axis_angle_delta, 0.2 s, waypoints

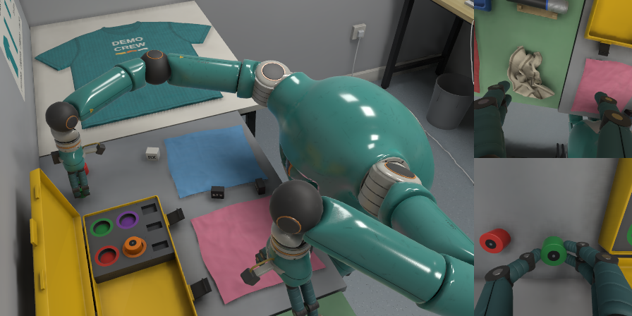R 665 -291 834, 8 -1 -100, 7 100 0, 31, tips 0 -25 145, 12 24 146, -12 23 146. L 415 312 1012, 0 0 -100, 0 -100 0, 126, tips 0 75 145, 12 -74 147, -12 -74 147. Base. Camera 657 591 1689, -34 -63 -70, -88 48 0

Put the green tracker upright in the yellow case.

right position: -0.5 1.1 1.8; rotation: -0.55 0.66 0.51 0.1; gripper: 1.7; thumb: 0.0 1.5 -0.5; index: 0.0 -1.2 -0.3; middle: 0.0 -1.1 -0.3
left position: 0.0 0.0 0.0
base: 0.0 0.0 0.0
